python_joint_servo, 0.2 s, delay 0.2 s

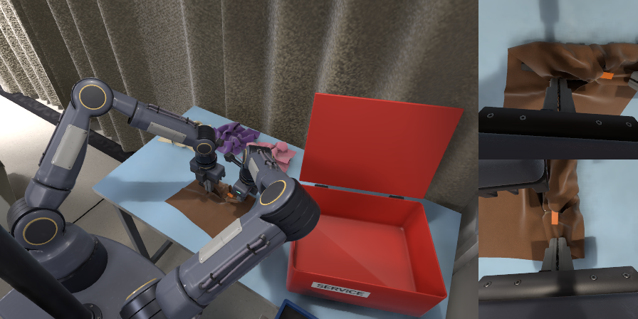R joints 17 48 34 91 -40 54 -57, 514 -117 41, 0 24 -97, 100 0 0, 1. L joints -13 54 19 86 -40 58 53, 491 -1 37, 0 0 -100, 0 -100 0, 2. Torso joints 517. Base. Camera -18 -448 868, 59 37 -72, 54 -84 0
right.servo_j([0.300, 0.845, 0.598, 1.592, -0.690, 0.945, -0.987])
right.gripper.move(0.001)
left.servo_j([-0.226, 0.946, 0.335, 1.501, -0.703, 1.018, 0.920])
left.gripper.move(0.002)
torso.move(0.517)
base.move(0.000, 0.000, 0.000)

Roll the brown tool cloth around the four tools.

right.servo_j([0.294, 0.848, 0.601, 1.569, -0.684, 0.963, -0.993])
right.gripper.move(0.000)
left.servo_j([-0.228, 0.954, 0.339, 1.456, -0.694, 1.049, 0.897])
left.gripper.move(0.000)
